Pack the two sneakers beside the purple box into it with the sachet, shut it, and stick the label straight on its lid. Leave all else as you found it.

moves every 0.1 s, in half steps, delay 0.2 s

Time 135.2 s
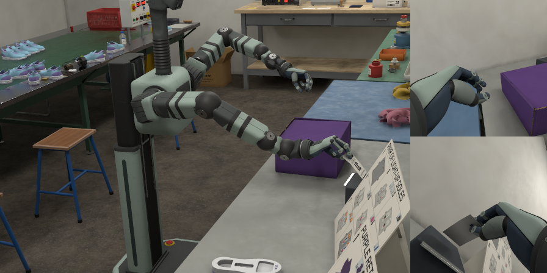C519 R599667665575550458544413476000t513533604i520542605m505543605r491536547e491629703 L590655813511571431406531517010t513473605i520451605m505451605r492466556e514612902

R492478602502494504500 L515500491504530479500t500495500m500505500
R490482608502494504500 L516500489504530479500t500495500
R490482608501492503500 L515498488504530479500t500497499i499503499m500502499
R490482608501492503500 L512498489504530479500t501489496i498506498m499506497r500500499
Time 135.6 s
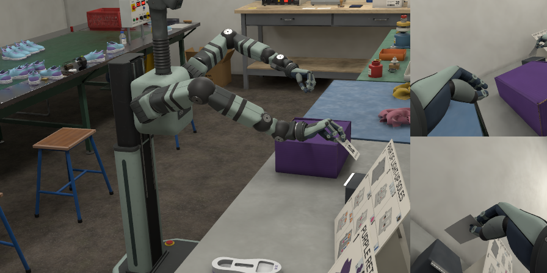C519 R597660683575554462549416476000t513533604i520542605m505543605r491536547e487617704 L593655811506572431418543538000t513467605i521457606m505457606r492466556e518614900

R490482608502492501500 L514498490504528479500t502480491i497510496m499510495r500500497
R490482608502492501500 L515498488506528480500t501487495i498507497m499506497
R491484606502494504500e511504512 L515498488505530482500t500497499i499502499m500501499r500500498
R490482608502494504500e516510512 L515498488503530481500t500499500r500500498
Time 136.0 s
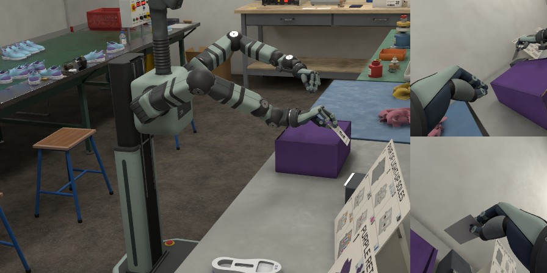C519 R595656706576556467551417478000t513533604i520542605m505543605r491536547e487611708 L597655809503574433437553556000t513463604i520459605m505460605r492466554e524616895

R488482607501492503500e521512518 L515498488504530479500r500500498
R490482608501492503500 L514498490504530479500t500498499i500502500m500501500r500499498
R490484608502492504500 L512498489504530479500
R490484608502492504500 L513498487504528479500i499502499
